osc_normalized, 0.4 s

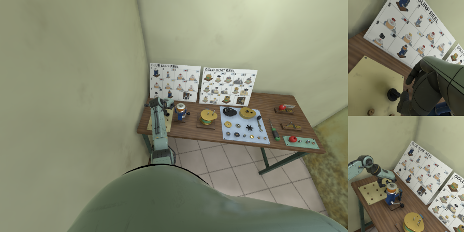R 743 -182 70, -1 -13 -99, 77 -64 8, 11, tips 23 35 128, 24 76 130, 8 53 89, -13 48 79. Camera 101 -23 884, 57 -19 -80, -31 -95 0

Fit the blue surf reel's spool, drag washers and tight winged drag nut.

[0.007, 0.000, -0.042, 0.000, 0.000, 0.000, 0.79, 0.000, 0.000, 0.000, 0.001, 0.018, 0.005, 0.006, 0.000, 0.003, 0.000, -0.001, 0.008]
